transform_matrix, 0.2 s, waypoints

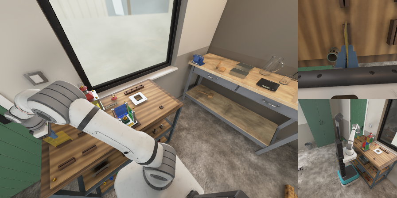R 533 429 128, 0 0 -100, -100 -5 0, 2. Base. Camera -8 105 707, 60 -39 -70, -55 -83 0
matrix: 0.054 -0.999 0.002 0.533 -0.999 -0.054 -0.001 0.429 0.001 -0.002 -1.000 0.128; gripper: 0.002
base: 0.000 0.000 0.000

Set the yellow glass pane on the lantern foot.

matrix: 0.054 -0.999 0.004 0.533 -0.999 -0.054 0.000 0.429 0.000 -0.004 -1.000 0.140; gripper: 0.000
base: 0.000 0.000 -0.001
